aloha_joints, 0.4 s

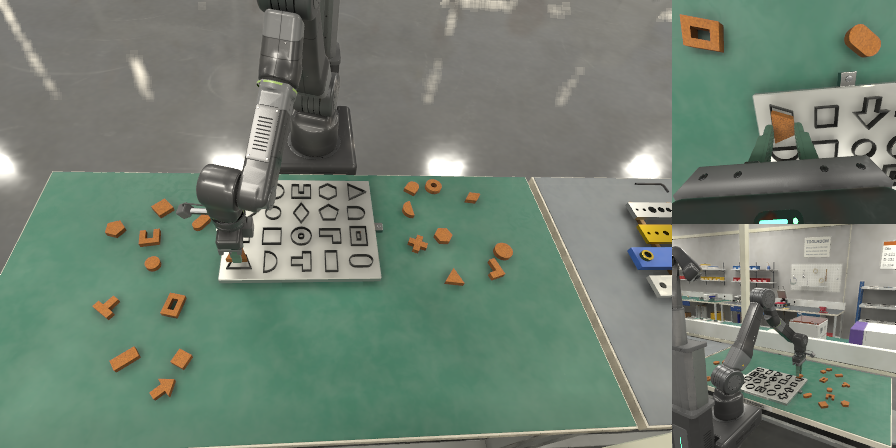R joints 15 38 89 0 53 75, 507 -189 67, -1 1 -100, -100 0 1, 29. Torso joints 421. Base. Camera 1004 -47 853, -59 9 -80, 6 100 7
[0.267, 0.668, 1.560, 0.004, 0.921, 1.303, 0.26, 0.421, 0.000, 0.000, 0.000]

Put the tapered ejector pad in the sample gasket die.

[0.263, 0.702, 1.568, 0.004, 0.879, 1.307, 0.18, 0.422, 0.000, 0.000, 0.000]
